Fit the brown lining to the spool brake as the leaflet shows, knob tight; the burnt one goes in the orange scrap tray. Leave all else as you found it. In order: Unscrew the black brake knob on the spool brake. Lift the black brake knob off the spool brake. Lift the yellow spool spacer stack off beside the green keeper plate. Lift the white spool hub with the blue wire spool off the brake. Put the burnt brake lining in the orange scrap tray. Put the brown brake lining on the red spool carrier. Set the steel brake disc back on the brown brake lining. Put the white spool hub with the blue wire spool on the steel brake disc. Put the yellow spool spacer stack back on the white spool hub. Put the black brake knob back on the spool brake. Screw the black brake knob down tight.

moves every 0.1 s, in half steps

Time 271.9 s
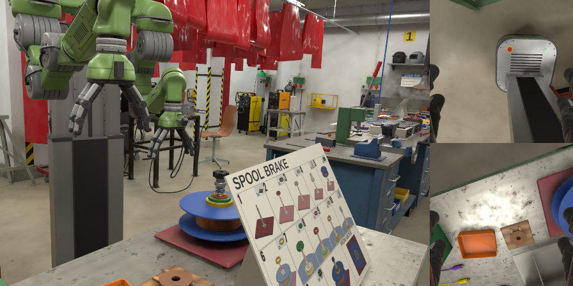C510 R450525434500600500582500557126t518426647i518574647m482574647r482426647e402486490 L469564553500600500418500443126t518574647i518426647m482426647r482574647e431529614

R499498502 L499500502
B504497505
B513489519
B525479537
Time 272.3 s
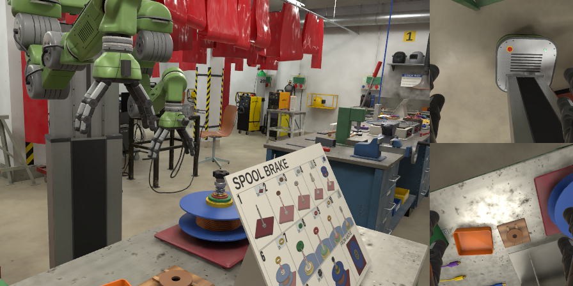C510 R455524434500600500580500560126t518426647i518574647m482574647r482426647e404486487 L469564553500600499420499440126t518574647i518426647m482426647r482574647e430529612

B536472552
B542467561
B544466563
B540468559
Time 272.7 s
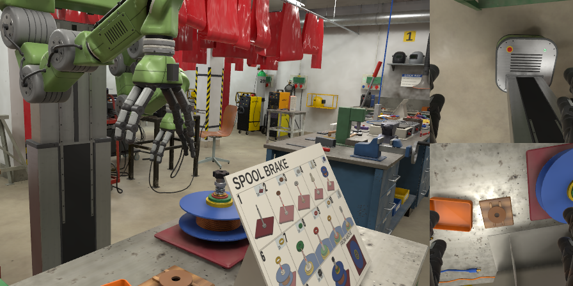C510 R479526421500600501568500573126t518426647i518574647m482574647r482426647e418486469 L472564541500600500432500427126t518574647i518426647m482426647r482574647e423529596

B532475547
B520484530
B508494513
hold
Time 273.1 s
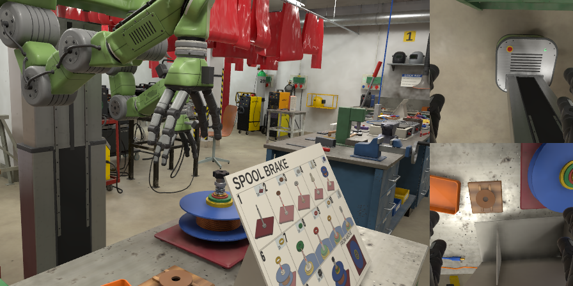C510 R491526419500600501562500578126t518426647i518574647m482574647r482426647e428485460 L475565539500600500438500422126t518574647i518426647m482426647r482574647e419529587

R493494510
hold
hold
hold
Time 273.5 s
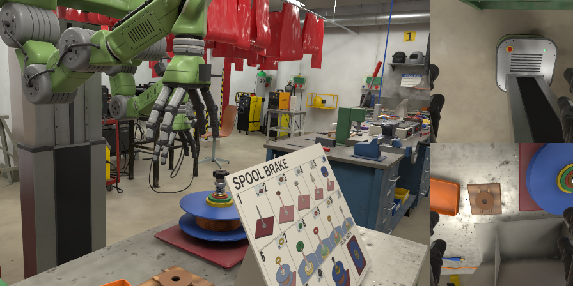C510 R490525421500600500563500578126t518426647i518574647m482574647r482426647e428486460 L474564540500600500437500422126t518574647i518426647m482426647r482574647e420529587

hold
hold
hold
hold
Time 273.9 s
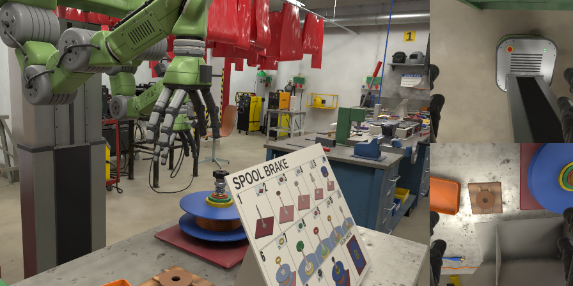C510 R490525420500600500563500578126t518426647i518574647m482574647r482426647e428486460 L474564539500600500437500422126t518574647i518426647m482426647r482574647e420529587

R502490499496488501500 L508498494494502492500t500498500i500501500m500501500r500499500
R510482490494474502500 L522498479487504485500t500493502i500511503m500511503r500489503e505530496
R513476488492468503500 L530496466483506480500t500498500i500502500m500502500r500498500
R515476489491466504500 L532494459482508479500t500495499i500505499m500505499r500495499
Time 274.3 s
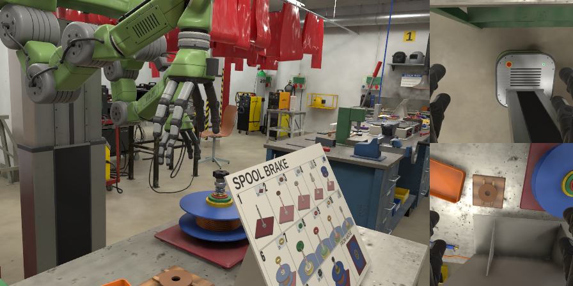C510 R492522418498600496547505588126t518426647i518574647m482574647r482426647e430482460 L479564534511599490435500424123t518570647i518431648m482431648r482569648e421535587

R513474491491464504500e525506497 L534486448488510484500t500493499e509524496
R511472492491462504500e524512495 L534480438496512491500t500495499i500505499m500505499r500495499e553500464
R513474491490464503500 L532474429500512497500t500493500i500508500m500508500r500492500
R513474488490464503500 L533470424502512499500t500496502i500507502m500507502r500493502
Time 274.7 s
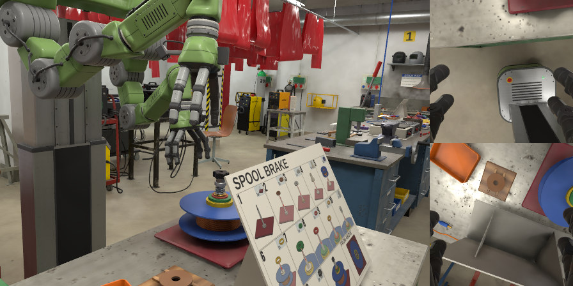C510 R495516416497599488521512597126t518426647i518574647m482574647r482426647e434482459 L487560520515598486429501430107t518561647i518438647m482438647r482562647e431537580

R512474489491464504500 L530468423502512499500t500485502i500525502m500525502r500475502
R512474489491464504500e513492501 L530468423500512497500t500500499i500503500m500503500r500497500
R513474491490464503500 L530468426500512497500t500498498i500504498m500504498r500496498
R513474491490464503500 L530468426500514497500t500497499i500502498m500502498r500498498
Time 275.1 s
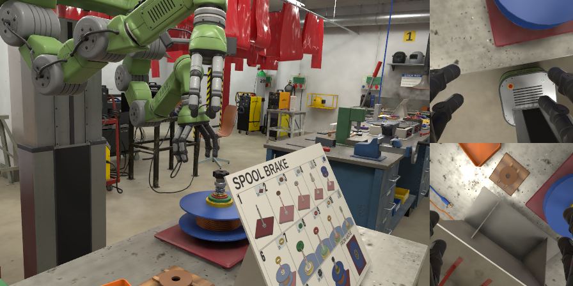C510 R499511413499598481494519598126t518426647i518574647m482574647r482426647e437479460 L494553503515598487423504437092t518556647i518448647m482448647r482552647e443532566

R512476489490464503500 L530468426500514497500t500491500i500509499m500509499r500491499
R512478489490464503500e513502498 L532468425500512497500t500489500i500511500m500511500r500489500
R513480488491464504500 L530470423502512499500t500489500i500512500m500512500r500488500
R515482487491464504500 L531472420503514500500t500492500i500510500m500510500r500490500
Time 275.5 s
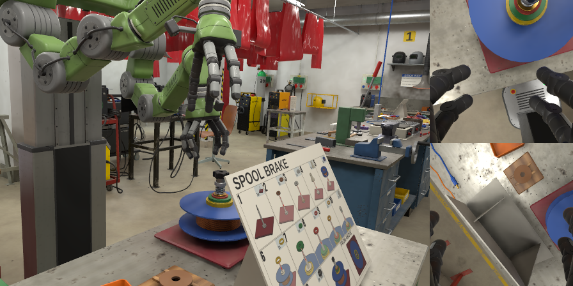C510 R502507409502597474467525591126t518426647i518574647m482574647r482426647e439478459 L501547486514598488417505445066t518543647i518461647m482461647r482539647e453525551

R515482487490464503500 L536472414508514507500t500494500i500505500m500505500r500495500
R515482487490464503500 L539472407511514512500t500496500i500504500m500504500r500496500
R517484485491464504500 L539472407512514513500t500495500
R517486485491466504500 L536474414509514513500t500495500
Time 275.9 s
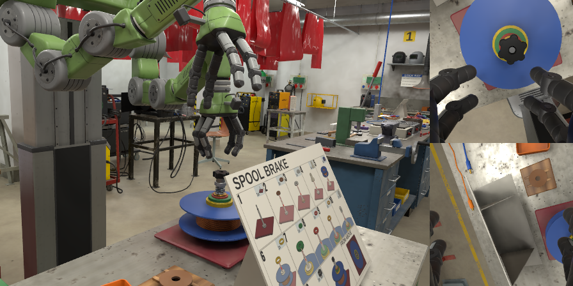C510 R506504406506595469446529579126t518426647i518574647m482574647r482426647e440476459 L508543469506600496412503453056t518538647i518466647m482466647r482534647e465512531

R517486485491466502500 L527480435507512510500t500497499i500505499m500505499r500495499
R518488487491464502500 L518486460505508506500t500490498i500516497m500516497r500484497
R515486487490464503500 L507492482t500499500i500499500m500499500r500501500
R515488487490464503500 Li500496501m500496501r500504501
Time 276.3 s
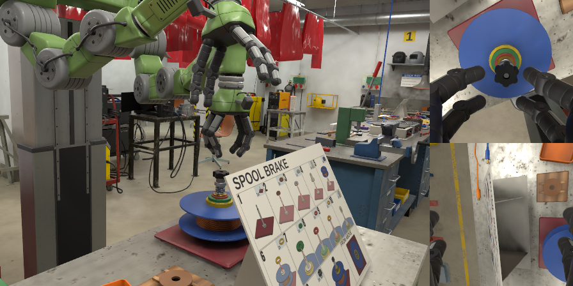C510 R511501402513593465424532557126t518426647i518574647m482574647r482426647e441476458 L513540458500600500409500458043t518531646i518473646m482473646r482527646e472503520

R518492487490464503500 Lr500508501
R520492483490464503500
R520494480490464503500
R520496480490464503500 Li500499500m500499500
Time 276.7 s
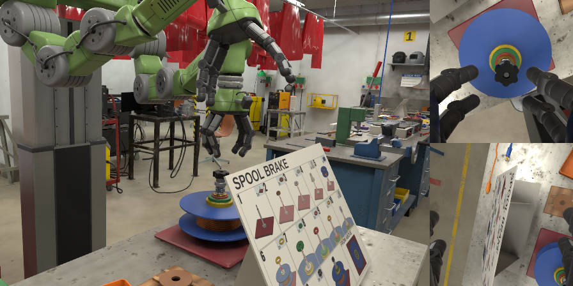C510 R516500398520591463411533532126t518426647i518574647m482574647r482426647e441475456 L512540459500600500409500458050t518533647i518468647m482468647r482533646e472503520

R521496482490464503500
R520494483491464502500e510502483
R520494483491464502500e509504481
R520494483490464503500e507496482
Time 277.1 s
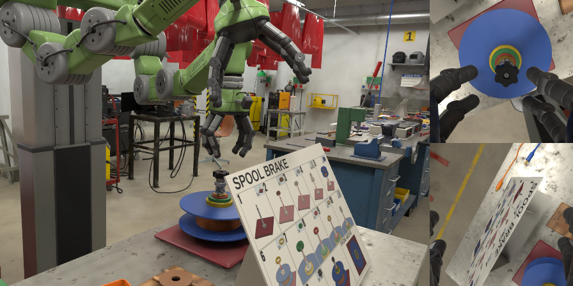C510 R520499394527589464406532508126t518426647i518574647m482574647r482426647e443475453 L512540459500600500409500458051t518533647i518467647m482467647r482533646e472503520

R520492480490464503500e507490482 Le496450505
R519494481490464503500
R520494483490462503500
R520496483491464504500
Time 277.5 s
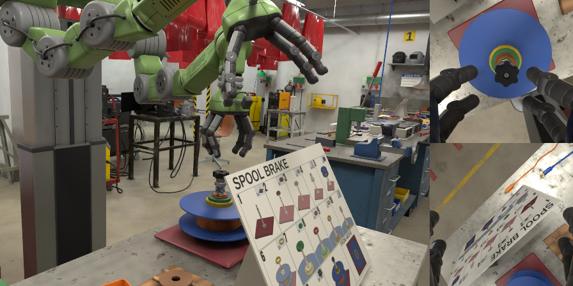C510 R526498389535587466407528476126t518426647i518574647m482574647r482426647e444473450 L513540459500600500409500458051t518533647i518467647m482467647r482533646e472503520

R519496481492466503500
R517494485493470500500 Le496452505
R508496494494482499500 Le496452505
R500496500 Le496452505
